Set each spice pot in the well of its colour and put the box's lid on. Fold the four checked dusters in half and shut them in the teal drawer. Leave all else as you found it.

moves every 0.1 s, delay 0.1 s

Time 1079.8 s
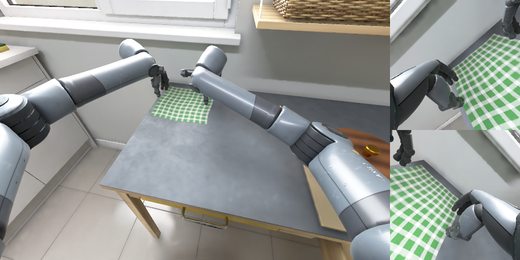C545 R514595397500600501515499599043t517517623i526577624m506577624r487540567e570569307 L463596410500600500471500404044t516483623i526423625m506423624r487460567e414550306 E500545

R501517503 L501517504500500500500
R501512501 L500512502500500500500
R500505500 L500507501
R500501500 L500502500
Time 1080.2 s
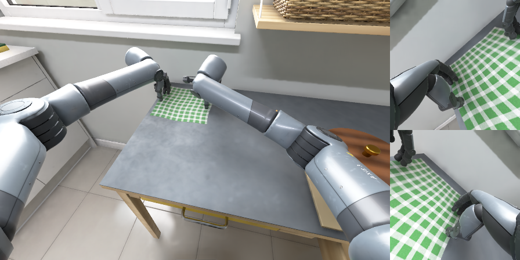C545 R514602399500600500515500599043t517517623i526577624m506577624r487540567e569572307 L464603412500600499471499404044t516483623i526423625m506423624r487460567e419553308 E500545

hold
hold
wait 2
R500501500 L500501500
R500502500 L500502500
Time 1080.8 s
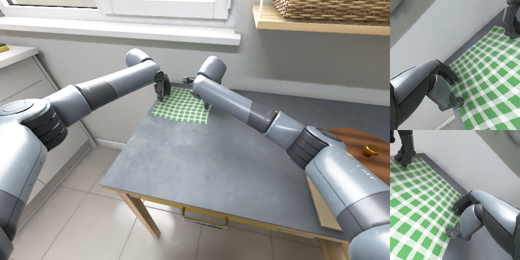C545 R514602399500600500515500599043t517517623i526577624m506577624r487540567e569572306 L464604412500600499471499404044t516483623i526423625m506423624r487460567e419553308 E500545

R500503500 L500503500
R500504500 L500504499
R500504499 L500504499
R500505499 L500505500
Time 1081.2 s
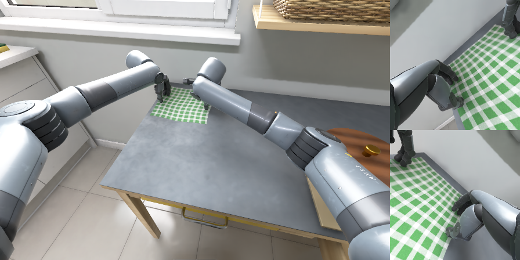C545 R514603400500600501515499599043t517517623i526577624m506577624r487540567e569573307 L464605412500600499471499404044t516483623i526423625m506423624r487460567e419554308 E500545

R500506500
Rt500499501 L500505500
Rm500500501
hold
Lt501500501
Lm500501501
hold
Rt500505500i500496500m500495500 Lt500495500i500505500m500505500
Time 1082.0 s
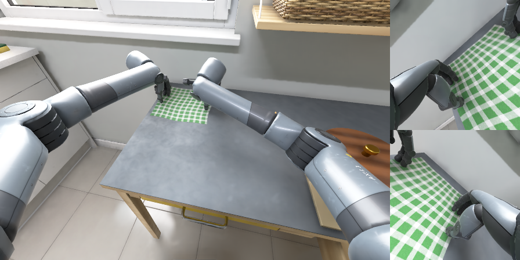C545 R514603400500600501515499599043t517517624i526577624m506577625r487540567e569573307 L464605413500600500471500404044t517483624i526423624m506423625r487460567e419554308 E500545

hold
R500506500499500500500m500495500 L500506500t500494500m500505500
Rt500506500i500496501m500495500 L500506501499500500500i500504500m500505500
Rm500495500 Lt501494499i500504500m500505500
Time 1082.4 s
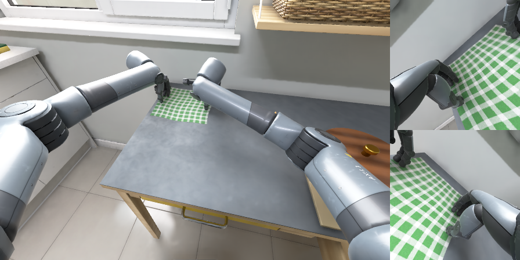C545 R514603400500600500515500599037t517519624i526573624m506573625r487540567e569573307 L464605413500600499471499404038t516481624i526428624m506427625r487460567e419554308 E500545

R501506502t500506500i500495500m500495500 L500506501499500500500t501493499i500504500m500505500
Rt500507500i499493500m500495500 Li500504500m500505500
Rt500508499i499493499m500495499 Lt500495500i500505500m500505500
R501506501t501503499i499494500m500495500 Lm500505500
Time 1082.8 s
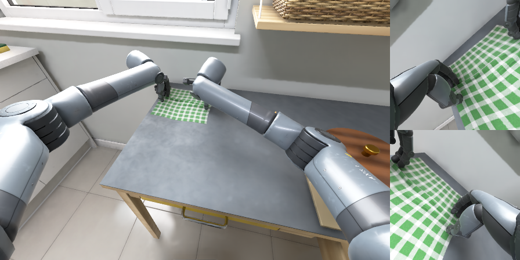C545 R514603400499600500515500599029t516521625i525567625m506567625r487540567e569573307 L464605413500600499471499404027t517475623i525432625m506433624r487460567e419554308 E500545

Ri499494500m500495500 Lt500496500i500505500m500505500
Ri500495500m500495500 Lt500496500i499505500m500505500
R501505501i499493500m500495500 Lt500495500i499506500m500505500
Ri499493499m500495500 Lt500495500i499506500m500505500
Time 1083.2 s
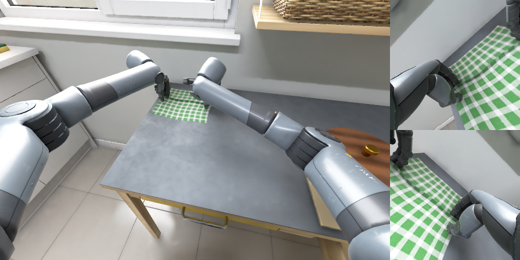C545 R514603400499600501515500599021t517523624i525561625m506561625r487540567e569573307 L464605413500600499471499404019t517472624i525435625m506438625r487460567e419554308 E500545

R501506500i499492499m500495500 Lt500495500i499507499m500505500
Ri499492499m500495500 Lt500495500i500502499m500505500
Rm500495500 Lt500495500m500505500
Ri499493499m500495500 Lt500494500m500505500
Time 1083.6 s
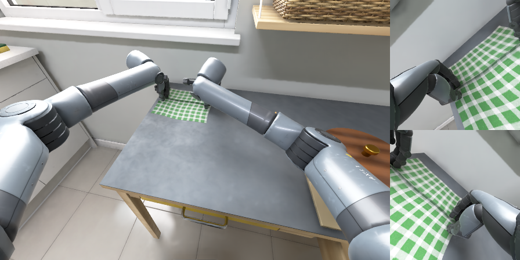C545 R514603400499600501515499599014t517524624i524554625m506555625r487540567e569573307 L464605413500600499471499404009t517468624i525440625m506444625r487460567e419554308 E500545

R500506500m500495500 Lt500494500m500505500
Rm500495500 Lt500497499m500506499
R500507500t500509499i500496499m500497499 L499506501t500496499m500502499
Rt501521495i499491497m500493496r500500497 Lt501484494i499506498m500507496r500500499
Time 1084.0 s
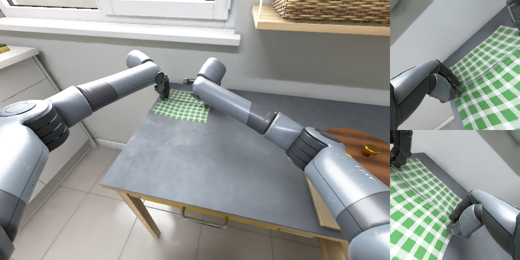C545 R514603400500600501515499599008t517524623i524548624m506549625r487540567e569573307 L464605413500600499471499404006t517466624i525439624m506448625r487460567e419554308 E500545

Rt503533489i499486493m500488492 Lt503472489i499512496m500511493r500500497
R501506502499500500500t504532488i499485493m500487492r500500497 Lt504467484i499515494m500516491
Rm500487492r500500497 Lr500500497
R501506501t504531487i499484492r500500497 Lr500500497
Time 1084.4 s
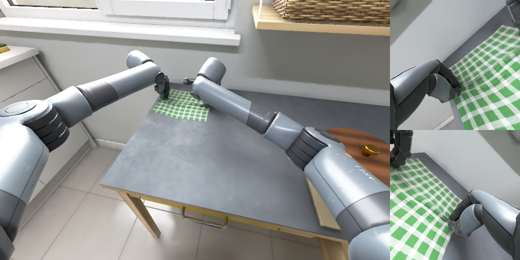C545 R514603400499600500515500599000t517531623i523547624m506547623r487540564e569573307 L464605413500600499471499404000t517461623i524444623m506448624r487460564e419554308 E500545

Rm500486492r500500497 Lr500500497
Rt504532487r500500497 Lr500500497
R501504501 L499502501r500500497
R501499500r500501497 L499498500
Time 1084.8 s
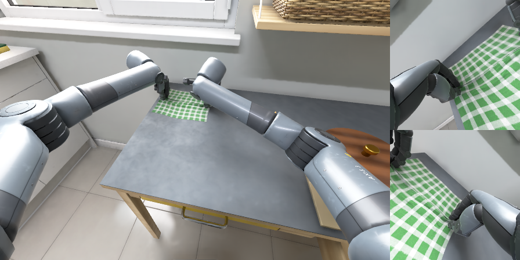C545 R514603400499600500515500599000t517532623i524548624m506546624r487540560e569573307 L464605413500600499471499404000t517461623i524444623m506448625r487460560e419554308 E500545

R501493499500500499500 L499491498500499500500m500516491r500499498
R500485498501500499500 L499482496501499500500r500499498
R500478496502500499500r500501499 L498477494502499499500
R499477495502500499500 L498477493503500499500t504470485r500499499
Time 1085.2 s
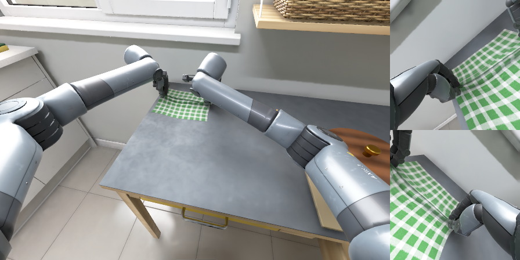C545 R514599399500600501515499599000t517532623i524548624m506546624r487541557e569571307 L464600411500600499472499404000t517460623i524444623m506448625r487459558e417552307 E500545

R499478493502500500500r500501499 L497479492
R498480491502500500500 L497480490502500500500r500498499
R498480489502500499500 L498479488502500499500
R497480488502501499500 L497479487502500499500
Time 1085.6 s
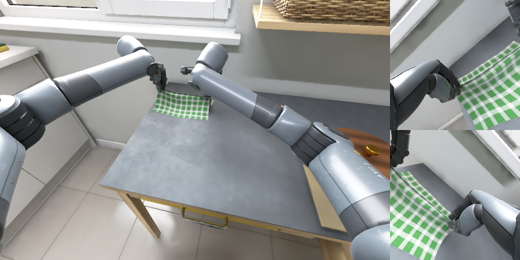C545 R513589395501600504515496599000t517532623i524548624m506546624r486542556e571569307 L463591407501600503472503404000t517460623i524444623m506448625r486457557e411549304 E500545

R497480487502501500500 L497480488503500499500
R497480488503500500500 L497481488e486489490
R498480488503500499500e505493501 L498480488502500499500
R498480488502500499500e504492501 L498479488503500499500
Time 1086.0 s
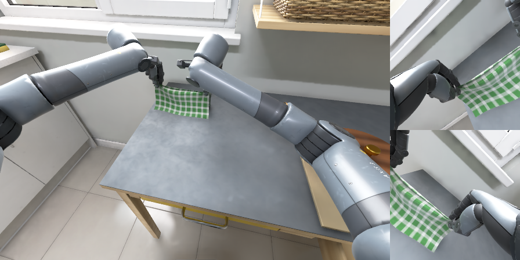C545 R512580390501600508516492598000t517532623i524548624m506546624r486543556e573568307 L461582402502600507472507404000t517460623i524444623m506448625r486457556e404545300 E500545

R497480488502500499500e502493501 L497479487
R496480488502500500500e502493501 L497480487502501499500
R497482489502500500500e501495501 L498482489502501499500
R498486491 L498487492502500500500
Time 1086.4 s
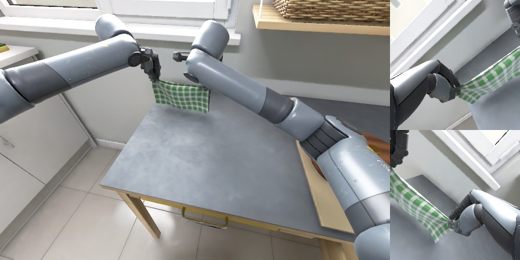C545 R511572385502599512516488598000t517532623i524549624m506546624r486543556e574565307 L460573397504599511472512405000t517460623i524444623m506448625r486457556e399542296 E500545

R499491495501500499500 L499492495
L500497498
R500500500500500500500
hold
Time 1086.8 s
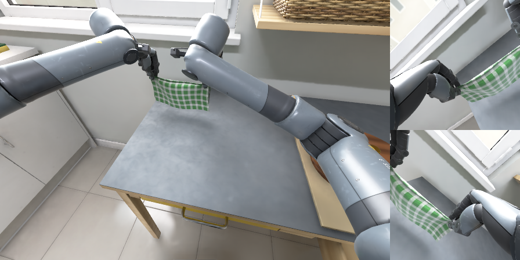C545 R510569383503599513516487598000t517532623i524549624m506546624r486543556e574564307 L460570395503599513472513405000t517460623i524444623m506448625r486457556e397541294 E500545

hold
hold
hold
hold
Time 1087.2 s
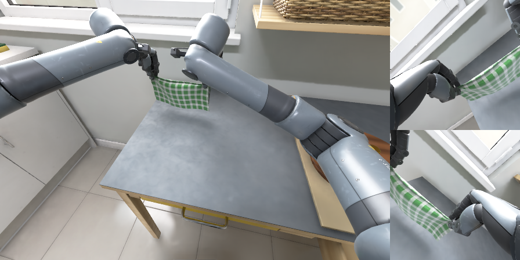C545 R510569383503599513516487598000t517532623i524549624m506546624r486543556e574564307 L460570395503599512472513405000t518460623i524444623m506448625r486457556e397541294 E500545

R499500500
hold
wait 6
B500500505
B500500517
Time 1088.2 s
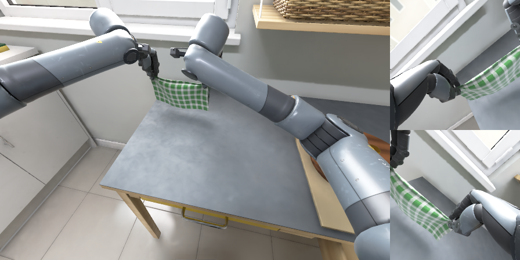C545 R510569383503599513516487598000t517532623i524549624m506546623r486543556e574564308 L460570395503599512472513405000t518460623i524444623m506448625r486457556e397541294 E500545

B500500535
L497500499 B500500551
R496499499 L495500499 B500500561
L497500499500500499500 B500500568
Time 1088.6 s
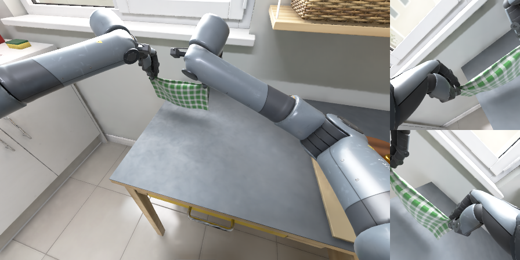C545 R510569383502599513516487598000t517532623i524549624m506546623r486543556e574564307 L460570395503599512472513405000t518460623i524444623m506448625r486457556e397540294 E500545

B500500569
R500500500 B500500565
L501499500 B500500558
R501500500 B500500548
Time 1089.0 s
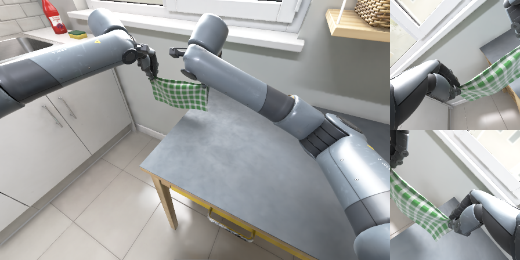C545 R510569383503599513516487598000t517532623i524549624m506546623r486543556e574564308 L459570395504599512472513405000t518460623i524444623m506448625r486457556e397541294 E500545

Rm500487492 B500500532
R503500500 L502499500 B500500516
R504500500 L504499500 B497500502
B490500498
